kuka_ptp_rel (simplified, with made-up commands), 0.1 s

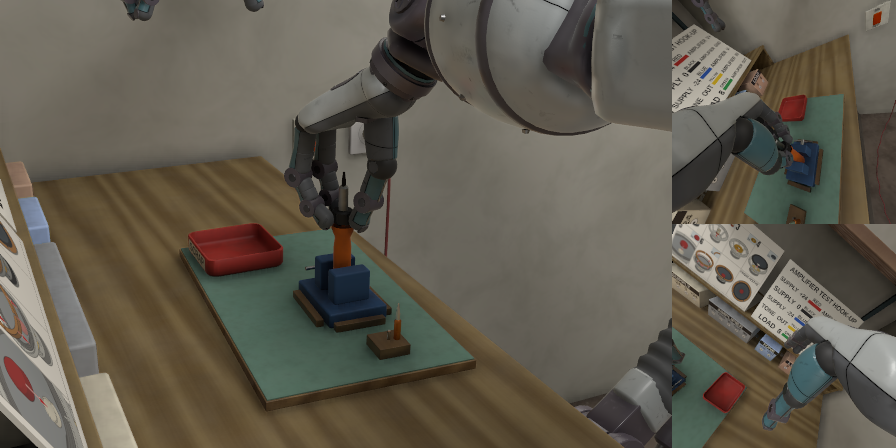R joints 55 136 -24 132 107 -31 30, 535 -450 315, 0 0 -100, 100 0 0, 119, tips 21 -14 152, 30 130 154, 6 130 155. L joints 126 20 -95 128 60 -60 52, 487 -201 125, -1 0 -100, -43 90 0, 12, tips 22 -43 153, 34 -75 155, 8 -76 155. Torso joints 293. Camera 963 510 451, -51 -78 -37, -84 54 2

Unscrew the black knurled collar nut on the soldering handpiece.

R: PTP_REL {A1 0.12, A2 0.00, A3 0.02, A4 -0.01, A5 0.11, A6 -0.09, A7 -0.08}
L: PTP_REL {A1 -0.12, A2 -2.08, A3 0.08, A4 0.98, A5 -3.08, A6 -7.52, A7 11.60}
L: GRIP(0.0)
